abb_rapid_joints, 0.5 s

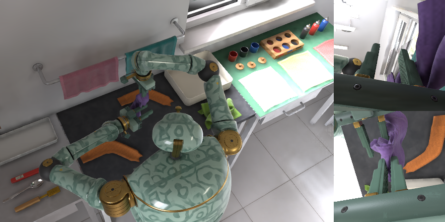R joints 122 20 -81 89 158 -132 23, 481 -62 303, -1 1 -100, 99 17 -1, 7. L joints 84 38 -91 118 110 1 142, 454 -72 204, 17 -98 -5, 99 17 -1, 32. Torso joints 243. Base. Camera -289 329 1451, 46 -32 -83, -49 -87 6
T_ROB_R: MoveAbsJ [121.9,19.7,-81.4,89.4,158.2,-132.3,22.6], vmax, fine, tool0;
T_ROB_R: g_MoveTo 7.0;
T_ROB_L: MoveAbsJ [84.5,38.1,-90.6,118.3,110.1,0.7,142.4], vmax, fine, tool0;
T_ROB_L: g_MoveTo 32.1;
Set_torso [243.0];
Set_base [0.0,0.0,0.0];

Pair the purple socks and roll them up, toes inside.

T_ROB_R: MoveAbsJ [118.7,20.3,-80.7,92.5,154.8,-130.7,23.3], vmax, fine, tool0;
T_ROB_R: g_MoveTo 7.2;
Set_base [0.0,0.1,0.0];
